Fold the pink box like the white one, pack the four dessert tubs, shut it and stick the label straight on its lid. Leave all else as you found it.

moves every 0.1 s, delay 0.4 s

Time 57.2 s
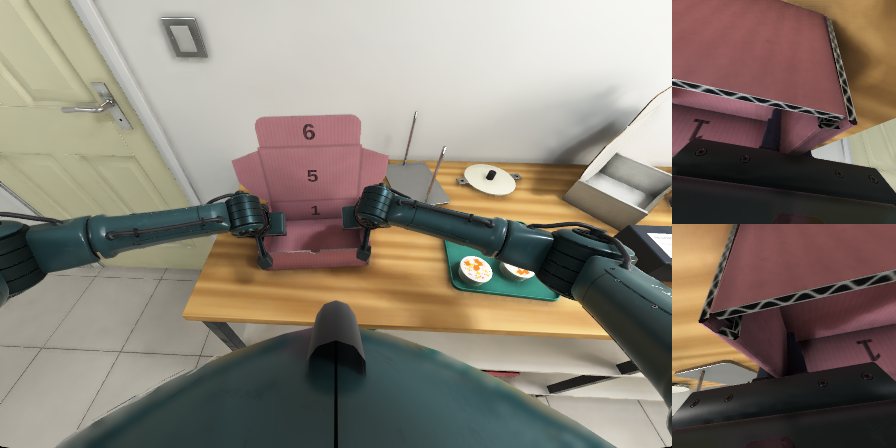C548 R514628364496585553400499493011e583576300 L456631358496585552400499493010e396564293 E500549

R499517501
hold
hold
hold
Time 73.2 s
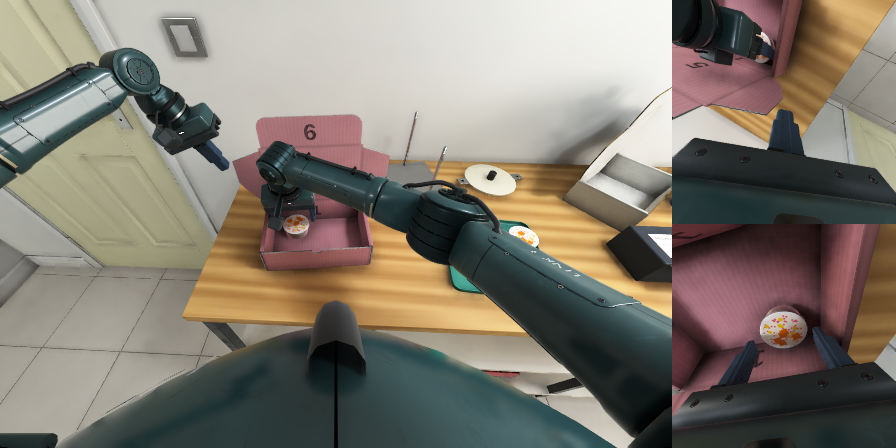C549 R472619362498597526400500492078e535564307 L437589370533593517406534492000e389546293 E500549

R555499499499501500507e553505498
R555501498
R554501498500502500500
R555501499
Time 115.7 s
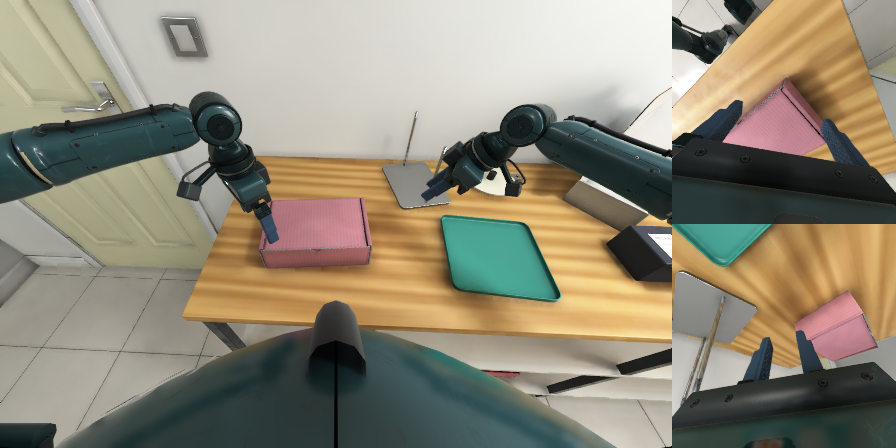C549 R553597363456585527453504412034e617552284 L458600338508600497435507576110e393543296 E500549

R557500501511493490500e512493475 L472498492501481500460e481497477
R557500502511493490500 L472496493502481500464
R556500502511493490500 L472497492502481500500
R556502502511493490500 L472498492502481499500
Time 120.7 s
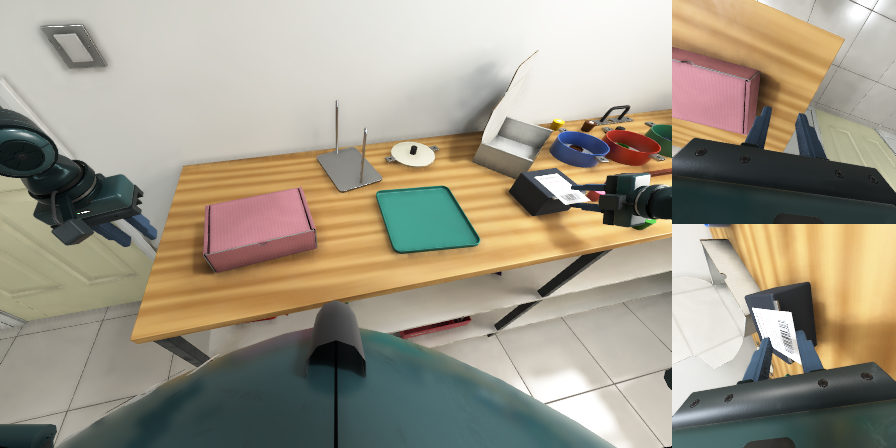C549 R653612377484559579512581442034e621562273 L409594323502599515405507470035e366539253 E500549

hold
hold
hold
hold
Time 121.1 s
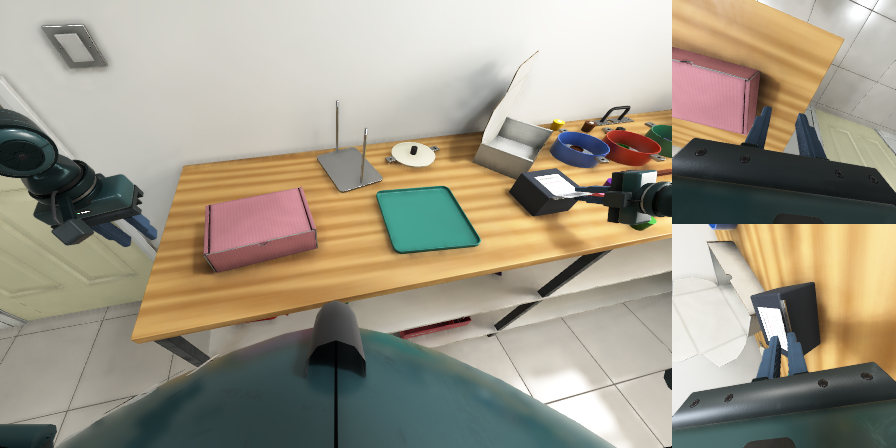C549 R654610377484559579511581443007e623561271 L409594323503599515405507470035e366539253 E500549

R501488495
R501474490
R499459489
R491453494
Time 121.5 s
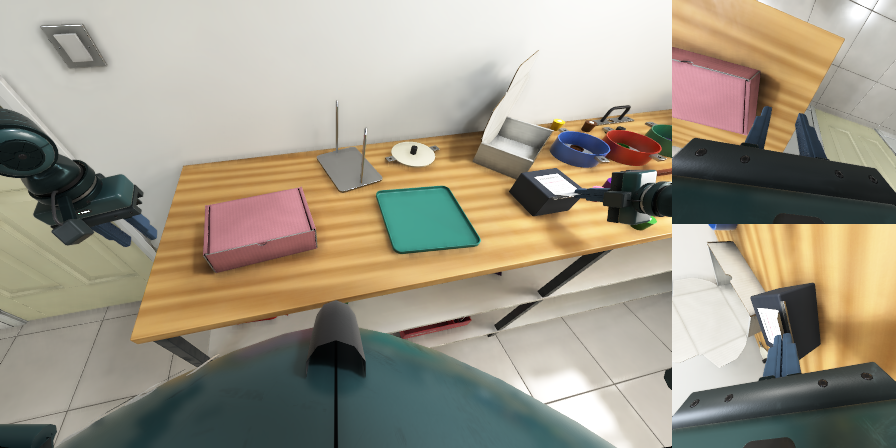C549 R654610377484558580511581443000e622561271 L409594323503599515405507470035e366539253 E500549

R474461496e514474477
R456475496501499500500
R446489494502499501500
R443496494502499501500
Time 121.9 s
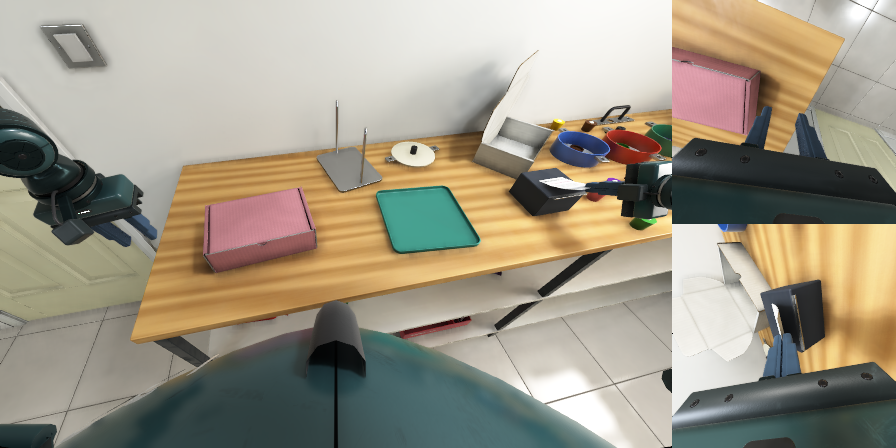C549 R654600374484558580511581443000e627556265 L409594323502599515405507470035e366539253 E500549

R443499494502499501500
R442499495502499501500
R442500495502499501500
R443499495502499501500
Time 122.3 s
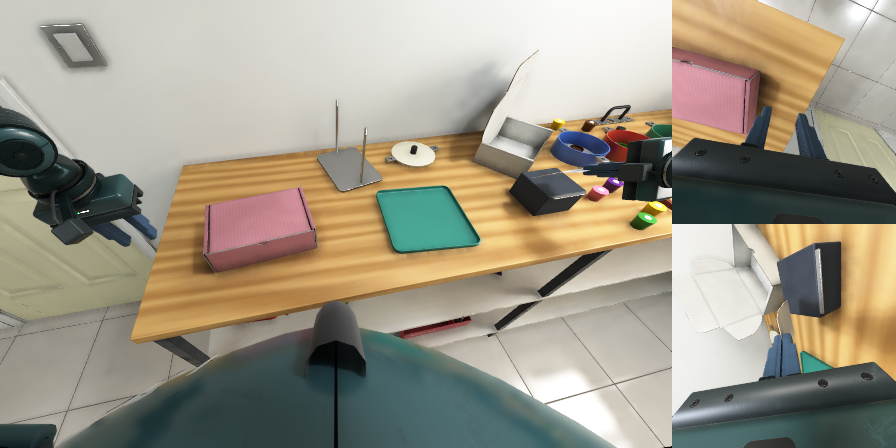C549 R638588372484557580512582444000e632547254 L409594323503599515405507470035e366539253 E500549

R443500495502499501500
R444500495502499500500
R444500495502500500500
R443500496503500501500
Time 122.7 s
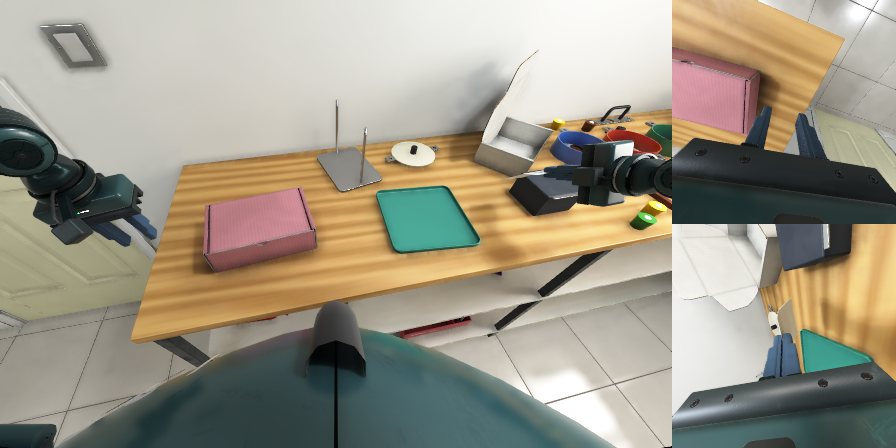C549 R614587369482555582512584447000e633544250 L409594323502599515405507470035e366539253 E500549

R444500496503499501500
R444500495502499501500e490518522
R443500495502499501500e487520525
R443500495502499501500e483524528
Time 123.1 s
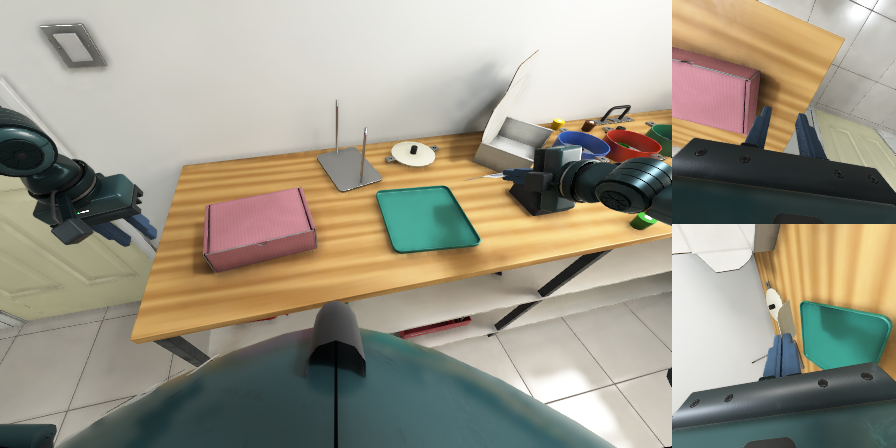C549 R589587366480553583512585449000e632547254 L409594323502599515405507470035e366539253 E500549

R443501495502499501500e480527529
R443501494502499500500e475528531
R443501494502499500500e471528531
R443502494502499500500e466527531
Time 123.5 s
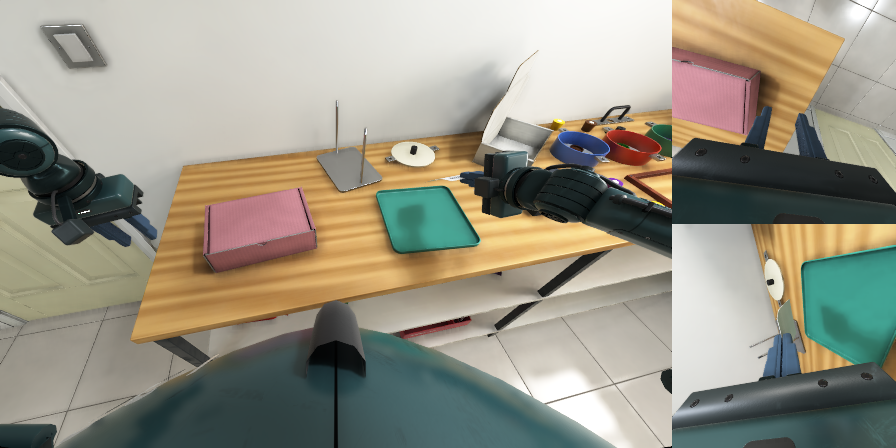C549 R565588364478550584512587452000e628556262 L409594323502599515405507470035e366539253 E500549

R443503495502499501500e462526530
R443502495502499501500e459524528
R443503494502499501500e456522527
R443502494502499500500
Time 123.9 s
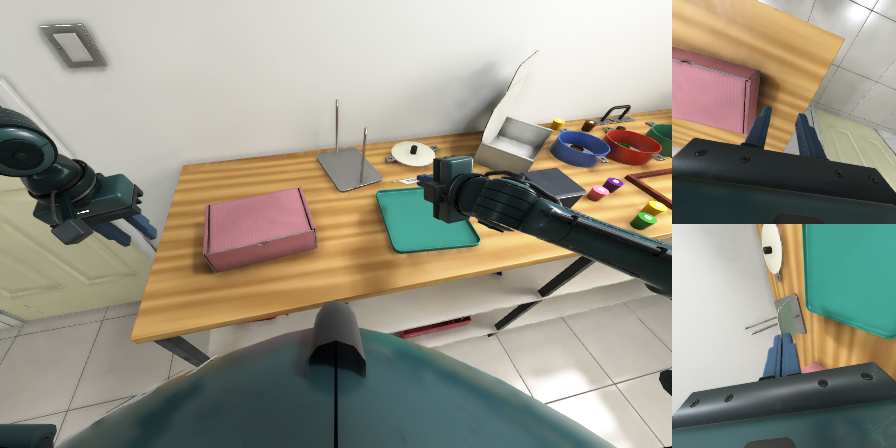C549 R541588361477547585512588454000e618567275 L409594323502599515405507470035e366539253 E500549

R444502494502499500500
R444502494502499501500
R443503494502499501500
R443504494502499500500
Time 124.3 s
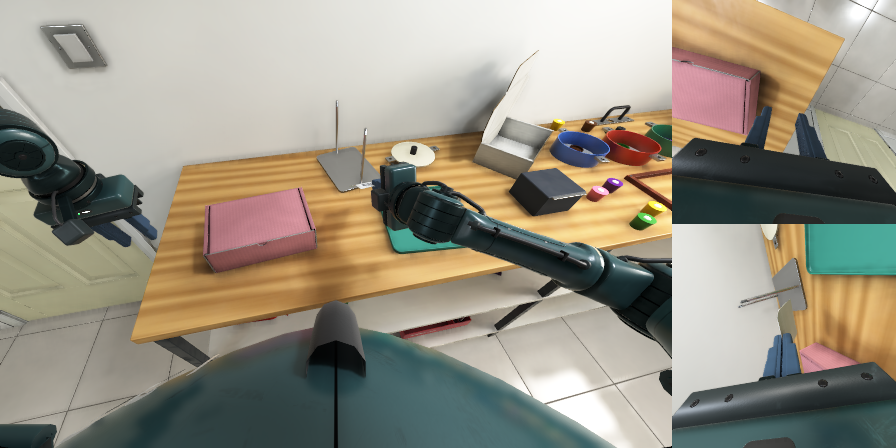C549 R517589359476545586511589457000e600578287 L409594323502599515405507470035e366539253 E500549

R443503494502499500500
R443503494502499501500
R443503494502499501500e449499504
R446503494502499501500
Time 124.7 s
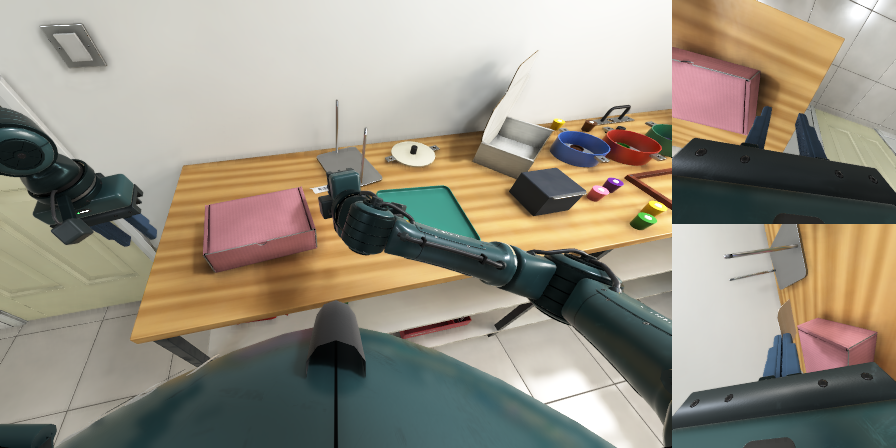C549 R493590356474542587511591459000e579584295 L409594323502599515405507470035e366539253 E500549

R453502495502499500500
R464503496501499500500
R480502498
R493501499
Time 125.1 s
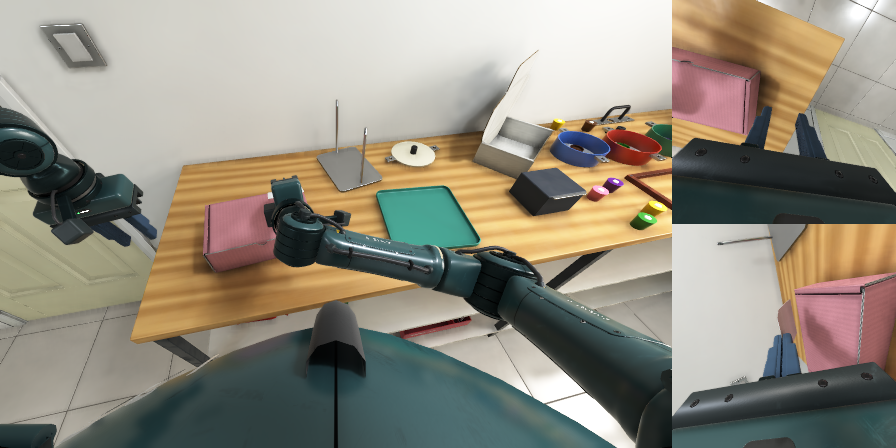C549 R468592354473540588511592462000e557586298 L409594323502599515405507470035e366539253 E500549

hold
hold
hold
R500507500 L509502513500500501500
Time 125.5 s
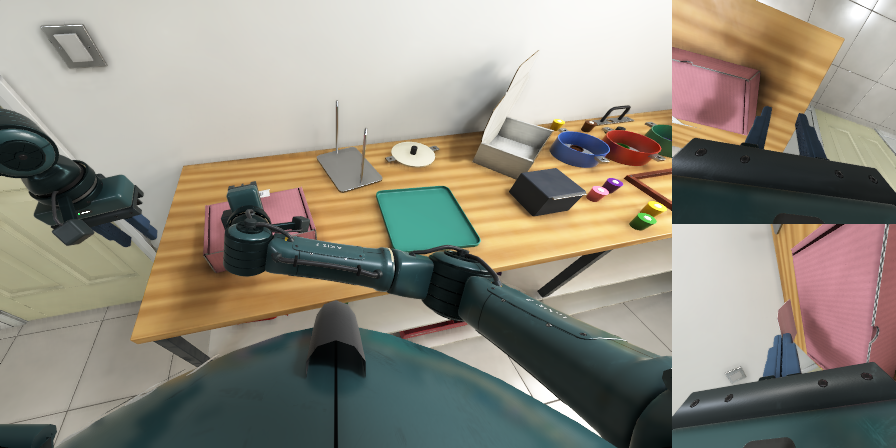C549 R453593352472538588511593464000e542585297 L409594323502599515405507470035e366539253 E500549

R499514500501501500500 L518505527
R500518501 L526508539499500502500
R500516500 L528508543499500502500
R501514497 L530508544500500502500
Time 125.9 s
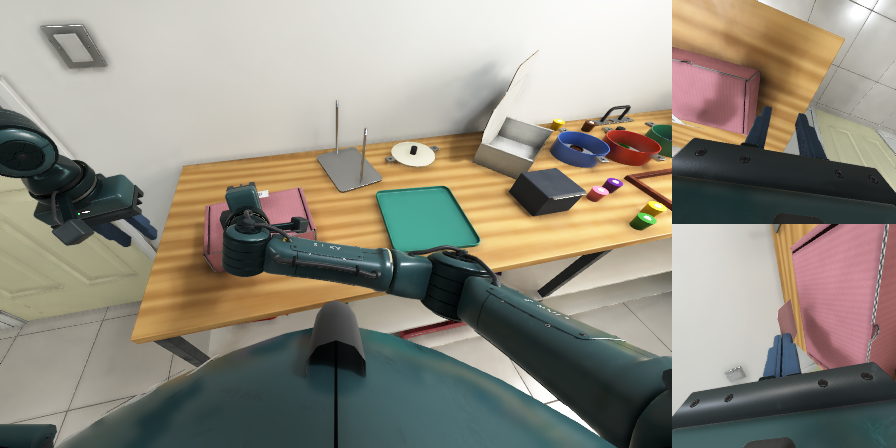C549 R453593352472538588511593464000e542585297 L409594323503599515405507470035e366539253 E500549

R502514494501500501500 L530508544500500502500
R503514492502500501500 L531509545500500502500e533503545
R503514492503500501500 L531509545500500502500e537501543
R502514493 L532510543500500502500
